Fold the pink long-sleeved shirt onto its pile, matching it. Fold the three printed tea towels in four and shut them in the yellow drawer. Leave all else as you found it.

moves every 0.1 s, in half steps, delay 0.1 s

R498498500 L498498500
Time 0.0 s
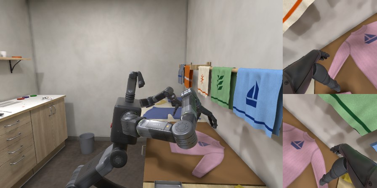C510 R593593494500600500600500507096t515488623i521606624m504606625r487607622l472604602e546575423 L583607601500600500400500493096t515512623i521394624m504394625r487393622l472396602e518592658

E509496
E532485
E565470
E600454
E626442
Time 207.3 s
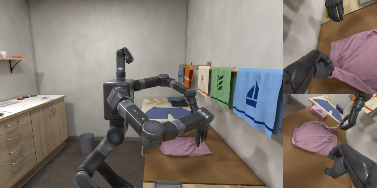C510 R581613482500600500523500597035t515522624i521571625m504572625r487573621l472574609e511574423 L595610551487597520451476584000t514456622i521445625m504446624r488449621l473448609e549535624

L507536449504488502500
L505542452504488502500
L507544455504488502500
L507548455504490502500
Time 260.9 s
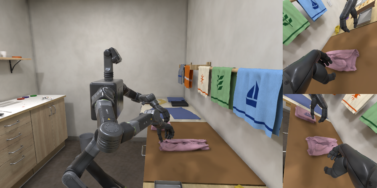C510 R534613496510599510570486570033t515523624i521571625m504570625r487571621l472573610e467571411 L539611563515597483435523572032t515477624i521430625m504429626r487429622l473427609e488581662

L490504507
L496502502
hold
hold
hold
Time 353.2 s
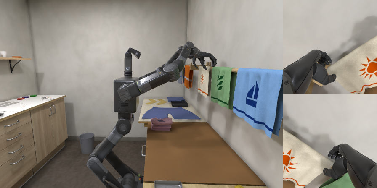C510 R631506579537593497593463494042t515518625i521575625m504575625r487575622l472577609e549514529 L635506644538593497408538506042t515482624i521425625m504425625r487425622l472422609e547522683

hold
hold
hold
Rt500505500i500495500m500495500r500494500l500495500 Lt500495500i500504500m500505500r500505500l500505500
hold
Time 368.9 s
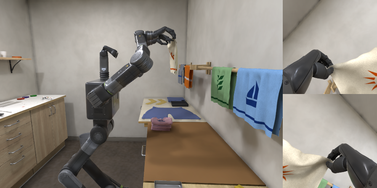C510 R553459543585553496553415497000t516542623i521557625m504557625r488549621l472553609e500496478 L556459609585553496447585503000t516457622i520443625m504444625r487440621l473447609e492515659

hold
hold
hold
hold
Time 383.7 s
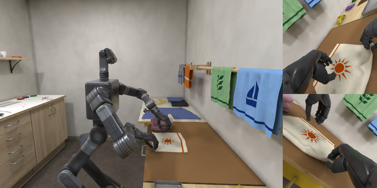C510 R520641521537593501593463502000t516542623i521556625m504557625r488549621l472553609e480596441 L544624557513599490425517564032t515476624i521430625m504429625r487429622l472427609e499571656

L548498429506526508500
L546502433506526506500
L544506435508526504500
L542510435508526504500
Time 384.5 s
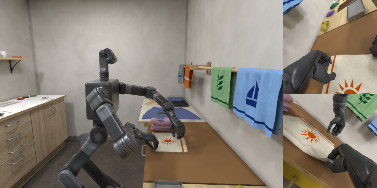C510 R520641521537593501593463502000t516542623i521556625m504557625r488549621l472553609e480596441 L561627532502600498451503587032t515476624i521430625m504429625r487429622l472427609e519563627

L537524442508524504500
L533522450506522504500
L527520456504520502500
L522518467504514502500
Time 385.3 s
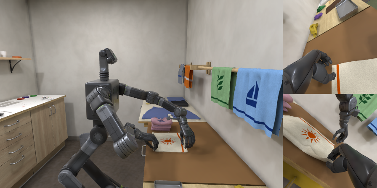C510 R520641521537593501593463502000t516542623i521556625m504557625r488549621l472553609e480596441 L571635516498600505471494596032t515476624i521430625m504429625r487429622l472427609e522569598

hold
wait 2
L498496502
L496496504
hold
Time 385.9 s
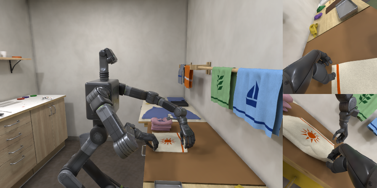C510 R520641521537593501593463502000t516542623i521556625m504557625r488549621l472553609e480596441 L571635516498600505471495596032t515476624i521430625m504429625r487429622l472427609e522569598

hold
hold
L498502502t500501500i500499500l500499500
L498508500t500502500m500499500r501499500l500498500
L496514498
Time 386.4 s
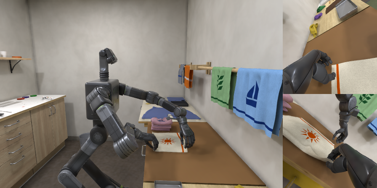C510 R520641521537593501593463502000t516542623i521556625m504557625r488549621l472553609e480596441 L571635517498600505471495596032t515477624i521429625m504429625r487429622l472427609e522569599

L496518498t500502500i500498500m500498500r500498500l500498500
L494518498
L494520498t500502500m500498500r500498500
L496520498l500499500
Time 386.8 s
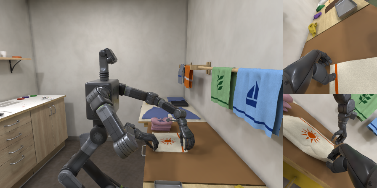C510 R520641521537593501593463502000t516542623i521556625m504557625r488549621l472553609e480596441 L571638516498600505471495596036t515479624i521427625m504427625r487427622l472425609e521571597

L496520498i500499500e497506490
L496514500
L498512500
hold
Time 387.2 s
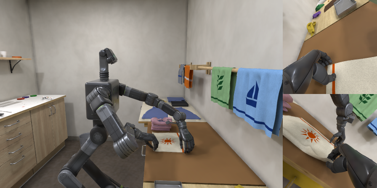C510 R520641521537593501593463502000t516542623i521556625m504557625r488549621l472553609e480596441 L570642515498600505472495596038t515480624i521426625m504426625r488426622l472424609e520572596

L498504502
hold
hold
Lt500499500m501500500r500504500l500504500
Lt500494500i500502500m500501500r500506500l500506500
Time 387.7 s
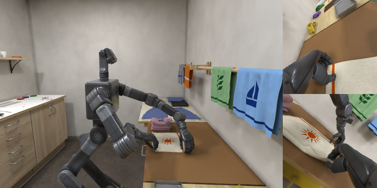C510 R520641521537593501593463502000t516542623i521556625m504557625r488549621l472553609e480596441 L570643515498600504471495596038t515480624i521427625m504427625r488426622l472424609e520573596

Lt501488498i499505499m500503499
Lt501485497i499507499m500504499
Lt501491498m500504499r500502500l500502500
Lt500493499i500506500m500504500r500503500l500502500
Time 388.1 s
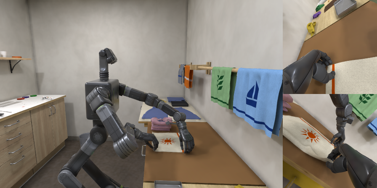C510 R520641521537593501593463502000t516542623i521556625m504557625r488549621l472553609e480596441 L570643515498600504471495596024t516469622i521431624m504430624r488432622l472430609e520573596

Lt500495499i500505500m500504500r500503500l500503500
Lt500495499i500505499m500504500r500503500l500503500
Lt500495499i500505499m500504500r500504500l500504500
Li500504500m500503500l501504500
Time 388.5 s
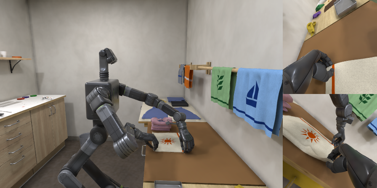C510 R520641521537593501593463502000t516542623i521556625m504557625r488549621l472553609e480596441 L570643515498600505471495596011t516462621i521436624m504434624r488435622l472433609e520573596

Li500504500m500503500r500503500
Lt500497500i500504500m500503500r500503500l500503500
Lt500497499i500504499l500503500
Lt500496499i500503499m500503499r500503500l500503500
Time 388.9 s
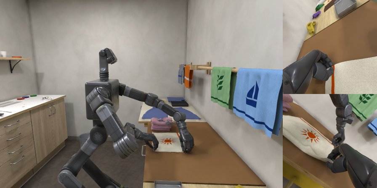C510 R520641521537593501593463502000t516542623i521556625m504557625r488549621l472553609e480596441 L570643515498600505471495596004t516458621i521441624m504438624r488439622l473437609e520573596

Li500503499r500503500l500503500
Lm500502500
Lt500498500
Li500502500
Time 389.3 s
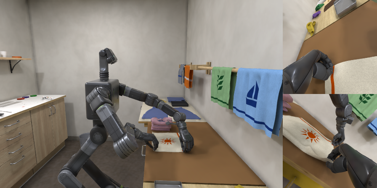C510 R520641521537593501593463502000t516542623i521556625m504557625r488549621l472553609e480596441 L570643515498600505471495596000t516456620i521444623m504442623r488443622l472441609e520573596

Lt500497499m500501500r500501500l500501500
Li500503500m500502500r500502500
Ll500502500
hold
Lt501497499i500503499m500501500r500501500
Lm500501500
Ll500501500
Lt501496499i500504499m500501500r500501500
Lm500501500
hold
R498492502500496500500 L498494504t501496499m500502500r500501499l500501500
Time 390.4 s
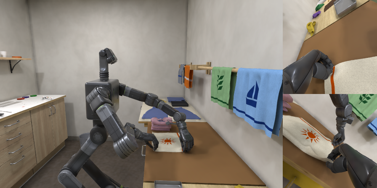C510 R520641521537593501593463502000t516542623i521556625m504557625r488549621l472553609e480596441 L570643515498600505471495596000t516454620i521445624m504445624r488446622l472444609e520573595

R498488502500490502500 L498488504i499505499
R500482504500484504500 L498480506
R500478504500482504500e509466477 L498474506t501495498r500501500l500501500
R502476506500480504500 L498472508t501494498i500506498m500501500l500501500
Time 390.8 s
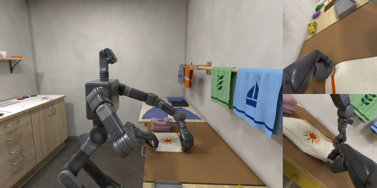C510 R520639521535593503593464509000t516542623i521556625m504557625r488549621l472553609e480594439 L570641516498600505471495596000t515454621i520445625m504446624r488447621l472445609e520572596

R500476506498480506500 L498472508t500508504i501500501m500500502l500503500
R500478506498480506500 L499472510t500505504i500503501m500502502r500504500l501506500
R500476508498480506500 L499472510t500503503m500504501
R501478510498480506500 L501472512t500497501i500506500m500506500r500504500
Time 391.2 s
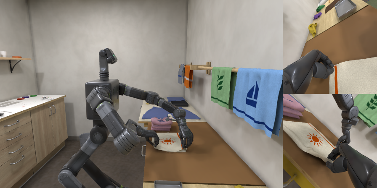C510 R520635522531595507592468521000t516542623i521556625m504557625r488549621l472553609e482587436 L570637517498600505471495596000t515460624i521446626m504447626r488449621l472449610e521569599

R501480510498480506500 L499474510t500494500i500506499m500506500r500503500
Lt500494499i500506498m500504499
Lt501492497
R498498502 Lt501484494i499510496m500505497
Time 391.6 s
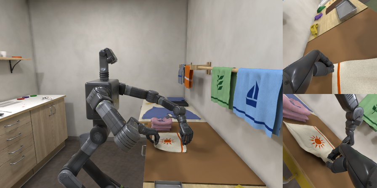C510 R520632524527596509591471531000t516542623i521556625m504557625r488549621l472553609e483582433 L570633519498600505471495596000t515459626i521449626m504452626r488453621l473451609e522567602

Lt500498499i500501500m500498499r500496500l500496500
hold
hold
Lt501497499
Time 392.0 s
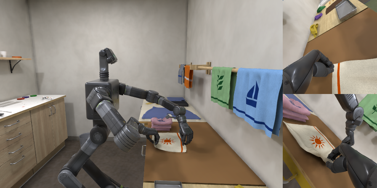C510 R521632524527596510591471531000t516542623i521556625m504557625r488549621l472553609e483582433 L570633519498600505471495596000t515458625i522448626m504450625r488450621l473448609e522567602

Li499502499
hold
Lt500496499i499503499
Lm500501500
hold
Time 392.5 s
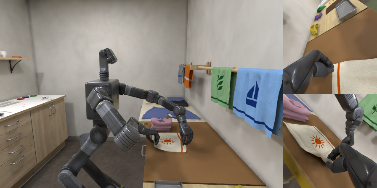C510 R521632524527596510591471531000t516542623i521556625m504557625r488549621l472553609e483582433 L570633519498600505471495596000t515458625i521448626m504450625r488449621l473447609e522567602

Li500503499
Lt501497499
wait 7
L496500502498502500500
L496502502498504500500i500502499m500500499l500499500
L494504504498506498500t501502500i500498500m500495500r500495500l499495500
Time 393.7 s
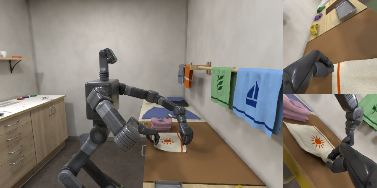C510 R521632524527596510591471531000t516542623i521556625m504557625r488549621l472553609e483582433 L570633519498600504473495596000t515458625i521448626m504450625r488449621l473447609e522568602

L494504504498506498500t500501499i500499499m500497500r500498500l500497500
L494506502t500507500i500493500m500492501r500493500l499493500
L494506502498504500500t500502500i500498500m500498500r500499500l500499500
L496504502498506500500t500507500i500494500m500494500r500494500l500494500
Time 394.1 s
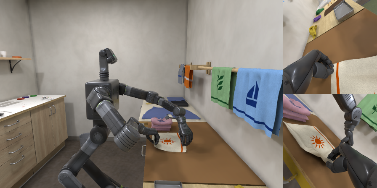C510 R521632524527596510591471531000t516542623i521556625m504557625r488549621l472553609e483582433 L569635519499600503476497597004t515462625i521443626m504443626r488444621l472441609e521569603

L496504502496506500500t500502500i500499500m500499500r500498500l500498500
L496504502496506498500t500507500i500493500m500493500r500492500l500493500
L494506502498506498500t501502500i500498500m500498500r500498500l500498500
L494504504498506498500t501506500i500494500m500493500r500494500l500494500
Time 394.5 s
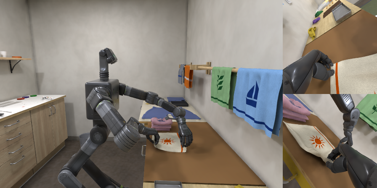C510 R521632524527596510591471531000t516542623i521556625m504557625r488549621l472553609e483582433 L569636519500600501479499598012t515467625i521439626m504439625r488439621l472437609e521570603

L494504502498504500500t500501500i500499500m500499500r500499500l500499500
L494504502498504500500t500506500i500494500m500494500r500494500l500494500
L494506502498506500500t500502500i500498500m500499500r500499500l500499500
L494506502498506500500t500507500i500493500m500494500r500494500l500493500
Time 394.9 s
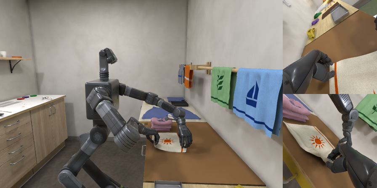C510 R521632524527596510591471531000t516542623i521556625m504557625r488549621l472553609e483582433 L568637519500600501482499598021t515471625i521435626m504435625r488434621l472432610e521572603

L496504502496506500500t500511500i500490500m500490500r500490500l500490500
L496500502t500512500i500488500m500488500r500488500l501488500
Li500492500
hold
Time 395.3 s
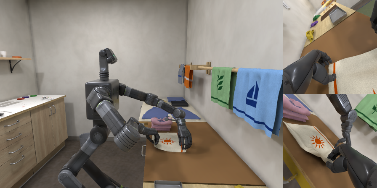C510 R521632524527596510591471531000t516542623i521556625m504557625r488549621l472553609e483582433 L567638519500600499486501599044t515482625i521424626m504424625r488423622l472421610e520573603

hold
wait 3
L500502502m500501500
L500508504t500499500i500501500r500501500l500501500
L500512504
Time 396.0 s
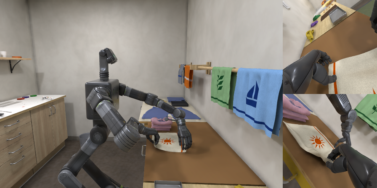C510 R521632524527596510591471531000t516542623i521556625m504557625r488549621l472553609e483582433 L568639519500600499485501599048t515485625i521422626m504422625r488421621l473419610e520573603

L500512504r500502500
L500514504500500498500t500495499i500503499m500502499l500501500
L498514504t500499500i500501500m500501500
L498514506t500495500i500503500m500502500l500501500
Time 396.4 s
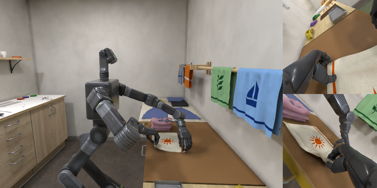C510 R521632524527596510591471531000t516542623i521556625m504557625r488549621l472553609e483582433 L568642520500600499485501599043t515482624i521424625m504423625r488423621l473420610e519575603

L500510504t500501500i500500501m500501500
L500506504t500501500
Li500499500
hold
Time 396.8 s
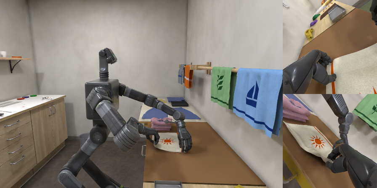C510 R520632524528596510591471531000t516542623i521556625m504557625r488549621l472553609e483582433 L568643520501600499485502599041t515481624i521425626m504425625r488423621l473421610e519576602

Lt499502500
hold
Lm501499501
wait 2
Lt499502501i499499500
hold
Lm500499500
Lt499500500i500502499m499501500r500502500
Lt500495499i500503499m499502499r500507500l500505500
Lt501488498i500506499m500504499l500507500
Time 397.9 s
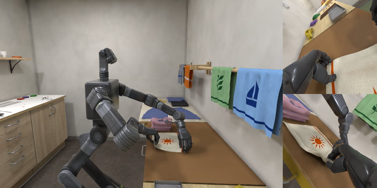C510 R520632524528596510591471531000t516542623i521556625m504557625r488549621l472553609e483582433 L568643520501600499485501599041t515481625i520425625m504425625r488424622l473421610e519576602

Lt501481496i500509499m500505499
Lt501482496i500508499m500505499
Lt501487497i500507499m500505500r500503500l500503500
Lt500497500i500504500r500504500l500505500
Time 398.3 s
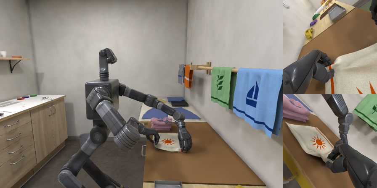C510 R521632524527596510591471531000t516542623i521556625m504557625r488549621l472553609e483582433 L568643520501600499485501599016t516463621i520433624m504430624r488430621l473428610e519576602

Lt500503502i500502501r500505500l500505500
Lt499505502i500500501m500501501r500504500l500505500
Lt499504502m500501501r500504500
Lt499503501m500502501l500503500
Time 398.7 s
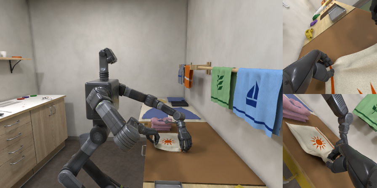C510 R520632524527596510591471531000t516542623i521556625m504557625r488549621l472553609e483582433 L568643520501600498485502599015t516465622i520436624m504433624r488436621l473434610e519576603

Lr500502500
L498504504t500496499i500503500m500503500r500502500l500502500
Lt501493498i500505499m500503499
Lt501487496i500508498m500504499
Lt501489496i500507498m500504499r500501500l500501500
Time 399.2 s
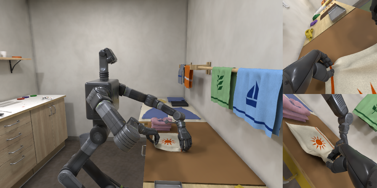C510 R520632524527596510591471531000t516542623i521556625m504557625r488549621l472553609e483582433 L568643520501600498485502599010t516463622i520438624m504437624r488439622l473437610e519576602

Lt501491497r500502500l500502500
Li500506499m500503500
Lr500502500l500502500
Lt501492498m500503500
Lt501491497i500507498m500503500r500502500l500502500
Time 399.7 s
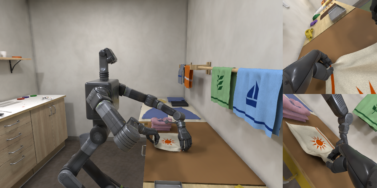C510 R520632524527596510591471531000t516542623i521556625m504557625r488549621l472553609e483582433 L568643520501600498485502599001t516457621i521441624m504441624r488442622l472440610e519576602

Lr500502500l500502500
Lt501490496i500508498m500504499r500502500l500502500
L496506502
Lr500501500l500501500
Li499509497m500504499r500501500l500501500
Lt501489496
Lr500501500
Ll500501500
Lr500501500
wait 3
R498496502498496500500 L498498504
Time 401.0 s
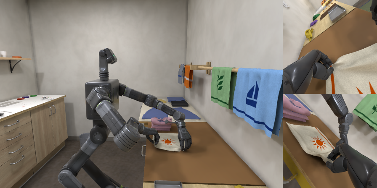C510 R520632524527596510591471531000t516542623i521556625m504557625r488549621l472553609e483582433 L568643520501600498485502599001t516457622i520441625m504442624r488445622l472444610e519576602

R498494502498492502500 L498490504
R500490504498488504500 L498480506t501488496m501504499
R500488506498486506500 L498468506i500509497
R500484508498484506500 L500462508t501488495i500510497r500501500l500501500
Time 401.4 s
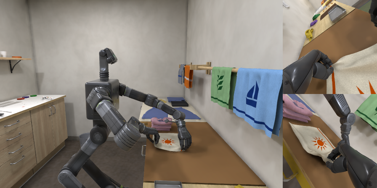C510 R521631524525596510589473536000t516542623i521556625m504557625r488549621l472553609e483581432 L568641520500600499485501599000t516457622i520441625m504442625r488446622l472444610e519576603

R498484508496484506500 L500460508t501488495m500505498e509474514
R500484508496482504500 L501462510
R501484510496482504500 L499462512i499511496r500501500l500501500
R501482512498482504500 L499464516
